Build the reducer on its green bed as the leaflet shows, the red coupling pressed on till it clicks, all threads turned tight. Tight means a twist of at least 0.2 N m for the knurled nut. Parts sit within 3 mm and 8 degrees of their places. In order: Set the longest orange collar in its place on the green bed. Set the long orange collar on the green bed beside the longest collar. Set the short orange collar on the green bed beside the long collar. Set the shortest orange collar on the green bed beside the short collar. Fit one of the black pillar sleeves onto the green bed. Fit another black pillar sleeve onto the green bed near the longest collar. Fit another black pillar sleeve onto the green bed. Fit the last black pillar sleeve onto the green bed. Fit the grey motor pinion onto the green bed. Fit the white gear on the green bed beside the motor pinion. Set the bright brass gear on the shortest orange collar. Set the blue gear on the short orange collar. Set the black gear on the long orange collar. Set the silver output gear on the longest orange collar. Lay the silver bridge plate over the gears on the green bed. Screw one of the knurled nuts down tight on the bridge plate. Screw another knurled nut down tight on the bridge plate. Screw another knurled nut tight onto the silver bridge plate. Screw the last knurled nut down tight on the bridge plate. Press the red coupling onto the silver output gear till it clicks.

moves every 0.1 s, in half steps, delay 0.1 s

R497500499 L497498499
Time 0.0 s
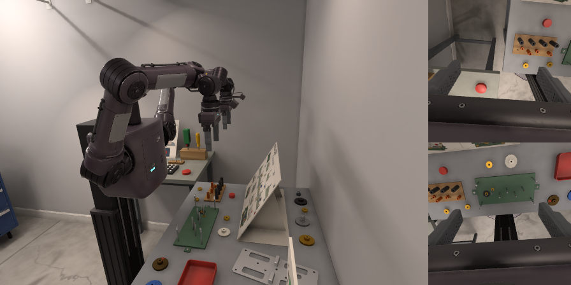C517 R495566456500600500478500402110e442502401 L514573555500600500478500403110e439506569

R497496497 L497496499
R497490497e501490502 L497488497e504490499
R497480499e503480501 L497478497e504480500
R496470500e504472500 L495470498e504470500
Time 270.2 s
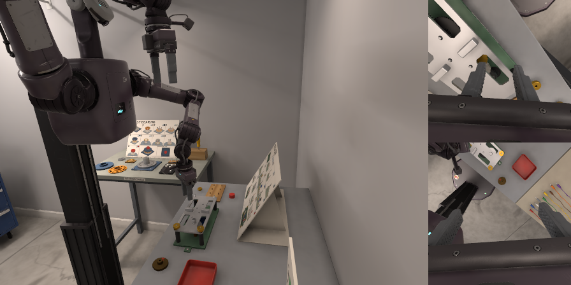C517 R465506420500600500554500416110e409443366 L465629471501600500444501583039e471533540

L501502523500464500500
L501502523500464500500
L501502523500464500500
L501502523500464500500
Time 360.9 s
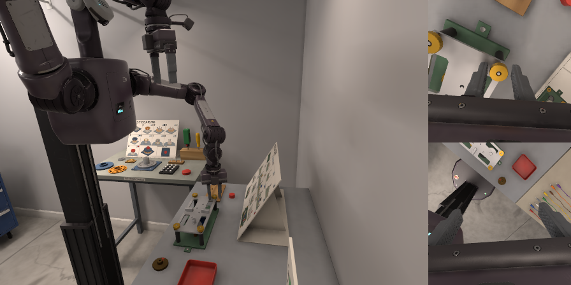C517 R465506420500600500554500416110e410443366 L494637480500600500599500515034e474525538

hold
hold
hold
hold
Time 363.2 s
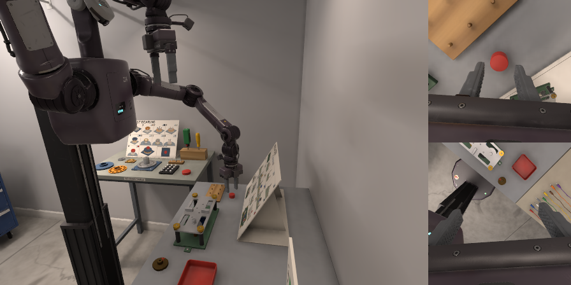C517 R465506420500600500554500416110e409443366 L515644510500600500585500553043e469528547

hold
hold
L499518496
L499536496
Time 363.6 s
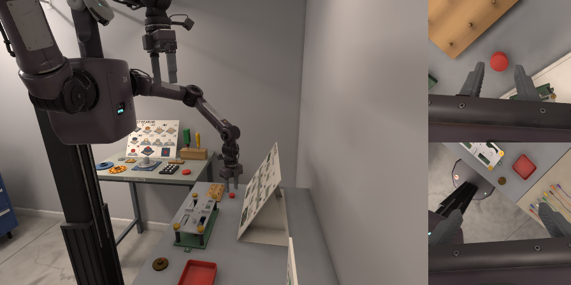C517 R465506420500600500554500416110e409443366 L515645509500600500584500554043e469528547

L497538499
L498530501
L498518501
hold
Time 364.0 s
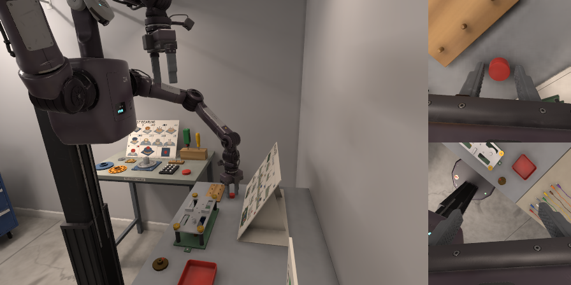C517 R465506420500600500554500416110e409443366 L515653509500600500584500553043e470533543

hold
L496498500500502500460
L497498499500502500460
L497498499499500498460
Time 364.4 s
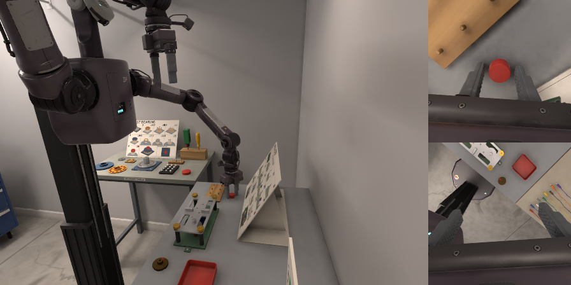C517 R465506420500600500554500416110e409443366 L515653509500600500585500553043e470534542

hold
L498498501500500500464
hold
hold
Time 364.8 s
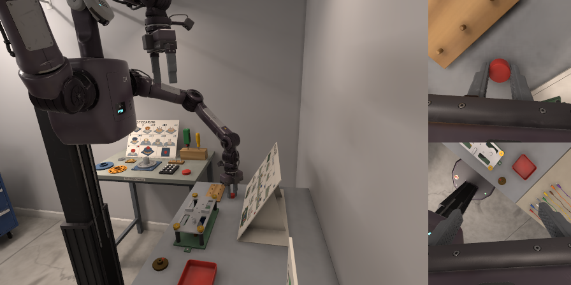C517 R465506420500600500554500416110e409443366 L515653509500600500585500553029e469534542

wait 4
L497464499
L497428499
L497406499
L490404491500498500500
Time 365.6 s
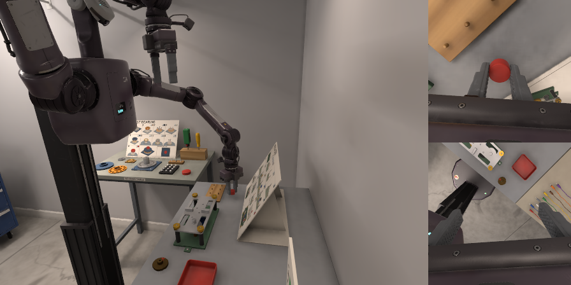C517 R465506420500600500554500416110e409443366 L515646509501600500585499553028e469529546

L478422466501496502500
L461446436501494502500
L453472416500492500500
L450490408500490500500e520504459
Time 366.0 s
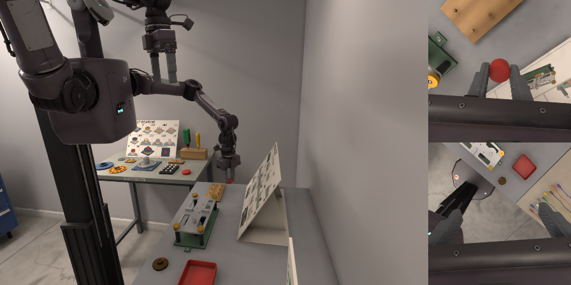C517 R465506420500600500554500416110e409443366 L510629502501600500583500555028e469521551

L445498408501490502500e523508450
L448498409500490500500e518518449
L446498410500490500500
L446498410500492500500
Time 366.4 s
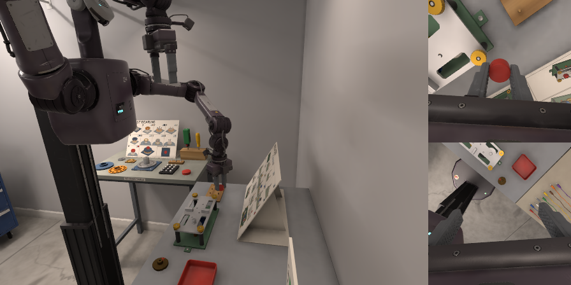C517 R465506420500600500554500416110e409443366 L499628481500600500579500562028e473523541

L446498410500492500500
L448496409500490500500
L448498409500490500500
L446498410500492500500
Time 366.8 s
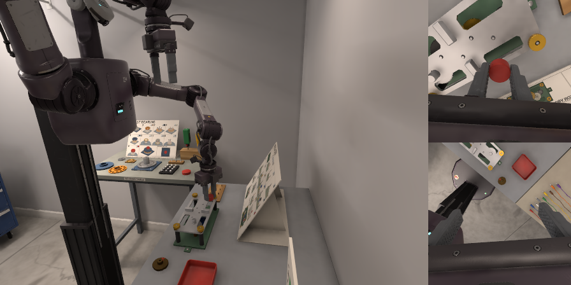C517 R465506420500600500554500416110e409443366 L488627461500600500574500567028e476528527

L447498411499492498500
L452498418499490498500
L463510440
L478518466500496500500
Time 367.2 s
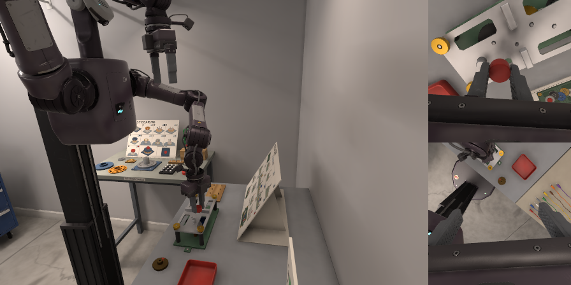C517 R465506419500600500554500416110e409443366 L477627441501600500569499572028e476532510

L490514487
hold
hold
hold
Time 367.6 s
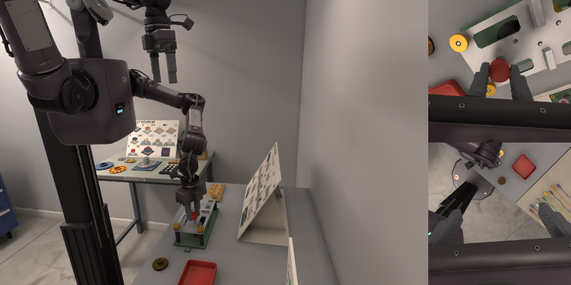C517 R465506419500600500554500416110e410443366 L474630436501600500568499573028e474535505

hold
hold
L499500503
L497504503
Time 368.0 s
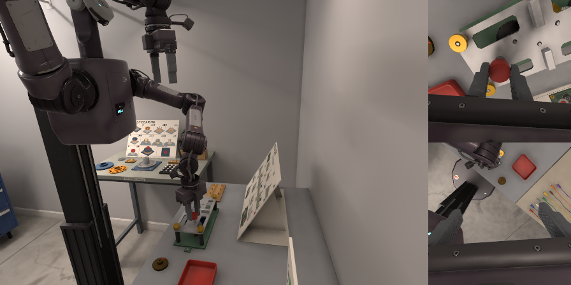C517 R465506419500600500554500416110e409443366 L474630436501600500568499573028e474535505

L497506503
L497508503
L499508503
L498508501
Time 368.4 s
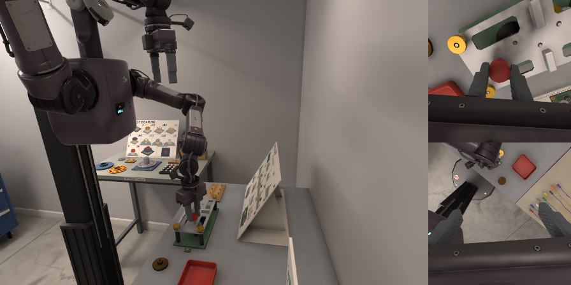C517 R465506419500600500554500416110e409443366 L474632437500600500568499573028e474535505

L496506501
hold
hold
L496510501
L496518501
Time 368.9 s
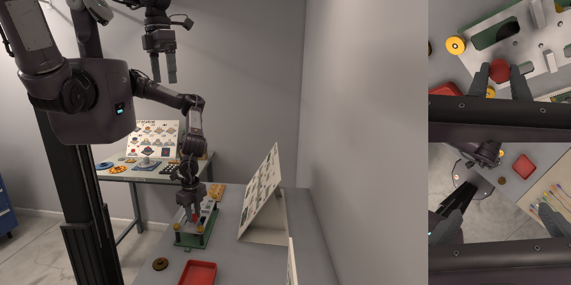C517 R465506420500600500554500416110e410443366 L474632437501600500568499573028e474536505

L496524501
L496526501
L497526503
hold
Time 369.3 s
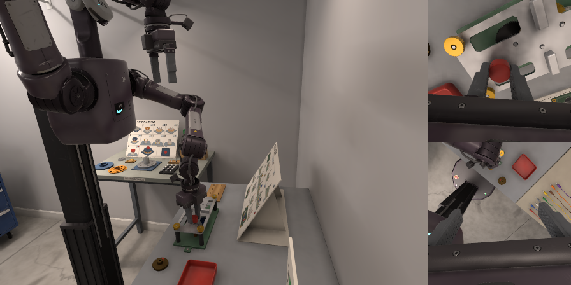C517 R464506420500600500554500416110e410443366 L474634437501600500568499573028e473536504

hold
hold
L496512501
L496504501
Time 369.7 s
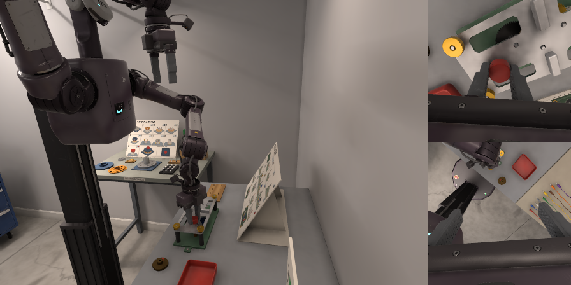C517 R465506420500600500554500416110e410443366 L474635437501600500568499573028e473537504

L496498501
L496492501
hold
L496492501
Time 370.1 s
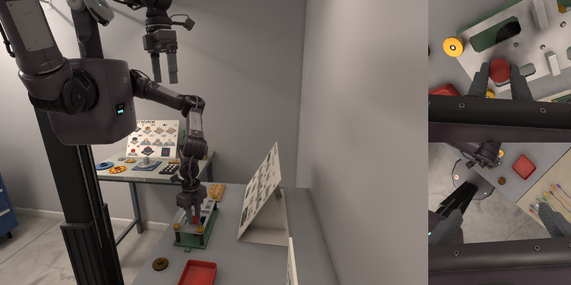C517 R465506419500600500554500416110e410443366 L474634437500600501568499573028e473537504

hold
hold
L496496501
L496498501498500501518
hold
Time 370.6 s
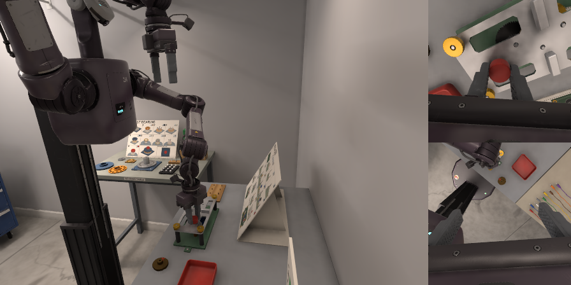C517 R465506419500600500554500416110e409443366 L474634437501600500568499573028e473537504

hold
hold
hold
L499500503
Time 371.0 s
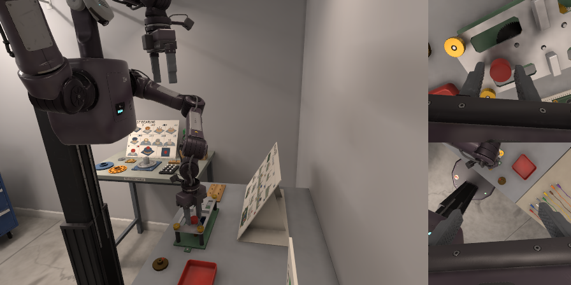C517 R465506419500600500554500416110e409443366 L474634436500600500568500573047e473537505

L500496504
L499470503
L499442503e516458502
L499422503e524426495
